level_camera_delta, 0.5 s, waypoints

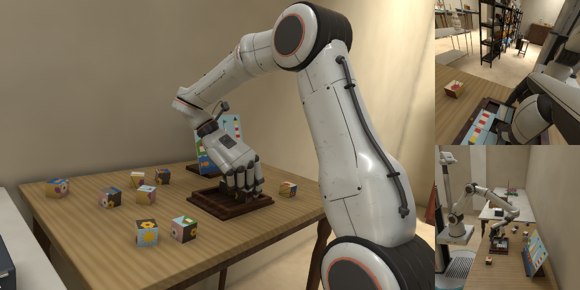R 115 300 819, 29 91 28, 70 0 -71, 27, tips 22 34 176, 22 100 178, 9 63 91, -15 60 81, -31 58 74. Base. Camera 349, 2 21 98, 99 -11 0

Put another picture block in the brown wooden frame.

R501497499507500506504t500497500i500502500m500500512r500498510l502497509
